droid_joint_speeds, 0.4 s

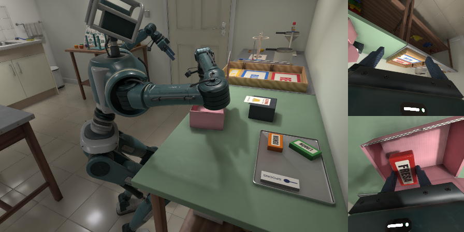R joints 100 44 -83 118 94 -102 107, 402 -166 906, 13 -9 -99, 55 84 -1, 50. L joints -14 88 50 128 97 -83 22, 390 338 1011, 59 -19 -79, 31 95 1, 110. Torso joints 247. Base. Camera 0 -946 1312, 25 84 -48, 95 -31 -5

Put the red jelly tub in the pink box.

[-0.30, 0.06, -0.17, 0.08, -0.36, 0.24, 0.04, 0.56, 0.00, -0.01, 0.00, 0.00, 0.00, 0.00, 0.00, 0.00, 0.000, 0.000, 0.000, 0.000]
